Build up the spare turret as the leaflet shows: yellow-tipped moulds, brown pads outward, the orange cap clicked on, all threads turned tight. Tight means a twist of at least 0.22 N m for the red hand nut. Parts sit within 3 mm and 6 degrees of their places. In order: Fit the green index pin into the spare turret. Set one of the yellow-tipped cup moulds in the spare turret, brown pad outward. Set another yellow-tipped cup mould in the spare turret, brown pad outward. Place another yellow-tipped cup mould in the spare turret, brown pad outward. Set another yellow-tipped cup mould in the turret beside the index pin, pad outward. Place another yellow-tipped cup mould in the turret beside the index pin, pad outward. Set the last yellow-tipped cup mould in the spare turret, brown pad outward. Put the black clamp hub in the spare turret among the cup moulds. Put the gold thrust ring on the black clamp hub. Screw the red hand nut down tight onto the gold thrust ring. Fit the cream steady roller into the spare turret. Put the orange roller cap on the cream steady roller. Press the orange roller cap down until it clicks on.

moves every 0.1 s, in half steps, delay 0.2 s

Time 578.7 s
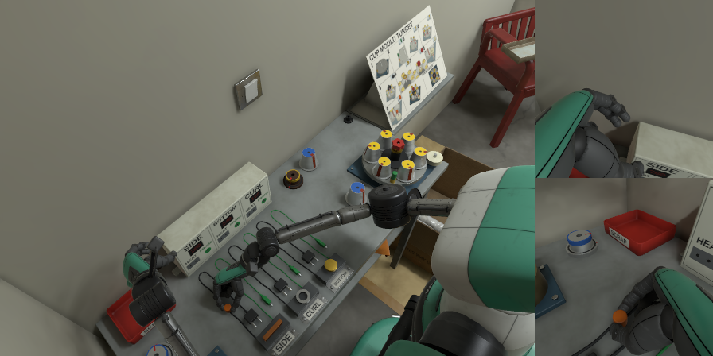C550 R450742342491579439401500514005t516532624i515561625m506544570r490540562l479539556e560697391 L417685356517571568597500476054t515488625i524419626m507419625r490460566l478461559e483695263

R582474557t500510497i501490497m500500497
R588472563t501511497i502489497m500500497r500501498l500501498e582496577
R590474563t501513496i502487496m500500497e586492571
R592476563t501514496i502486495e590490561
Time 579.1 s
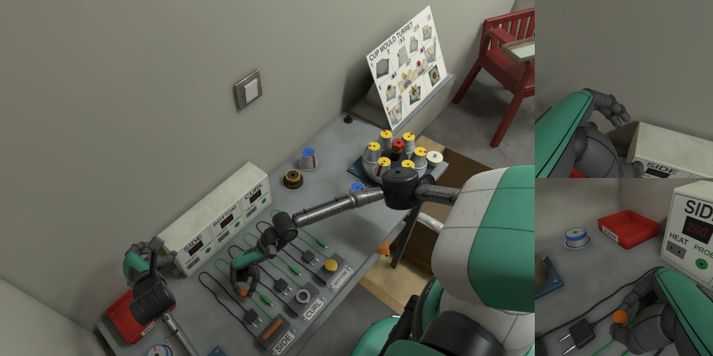C550 R463736352491579440401500515006t516532624i515561626m506544567r491540559l479539553e572698406 L417685356517571568597500476054t515488625i524419626m507419625r490460566l478461559e483695263

R592476563t501516495i502485495m500501498r499501499l500501499e594488553
R592474563500504500500e598484547
R592478563500510500500r499501499e603482541
R592478563498514500500t502516495r500501499l500501499e607476533
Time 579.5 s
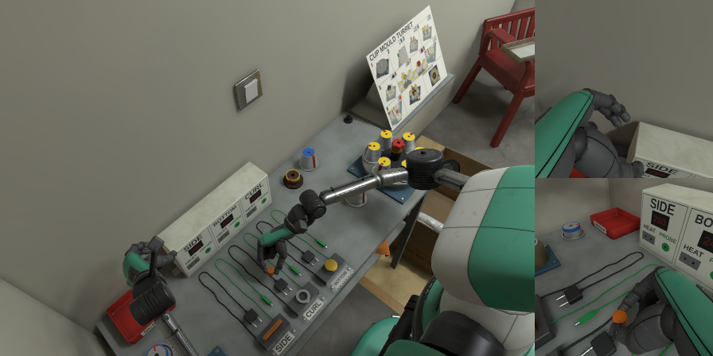C550 R482731365491579440401500515005t516532624i515561625m506544564r490541557l479540552e591696419 L417685356517571568597500476054t515488625i524419626m507419625r490460566l478461559e483695263

R592478563498516498500
R592478563500518498500
R592480561500520500500r500502499
R592480563500520500500
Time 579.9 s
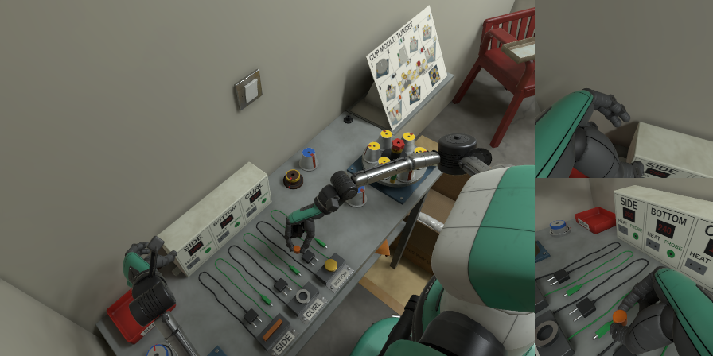C550 R501727379485579441403500525005t516533624i515561625m506545563r490542556l478542551e614691427 L417685356517571568597500476054t515488625i524419626m507419625r490460566l478461559e483695263

R594480563500522500500
R594480563500522500500
R592480563498522500500
R592482563498524498500
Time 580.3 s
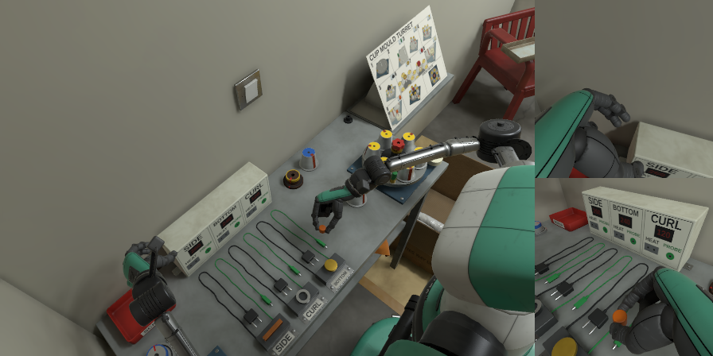C550 R520722392476579444408500539005t516533624i515561625m506545563r490543555l478542551e638680427 L417685356517571568597500476054t515488625i524419626m507419625r490460566l478461559e483695263

R592482563500524498500
R592482561500524500500
R592484561500524500500e570414432
R592484561500526500500e562428424
